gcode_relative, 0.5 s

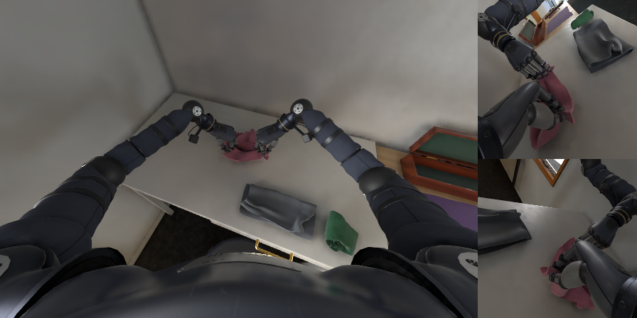R 512 -106 884, -2 5 -100, -25 97 6, 3, tips 15 33 126, 22 49 125, 4 51 126, -13 47 121, -28 49 109. L 532 46 878, 0 -4 -100, 9 100 -4, 0, tips 14 -35 125, 21 -50 126, 5 -51 125, -12 -47 122, -28 -49 109. Base. Head 0 57. Camera 120 0 1437, 54 0 -84, 0 -100 0

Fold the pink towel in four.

T1 G91 G1 X0.0 Y0.0 Z0.0 A0.0 B0.0 C0.0 S0.0
T2 G91 G1 X0.0 Y0.6 Z2.4 A0.0 B0.0 C0.0 S0.3
T2 M100 (middle) -0.2 1.0 -0.4
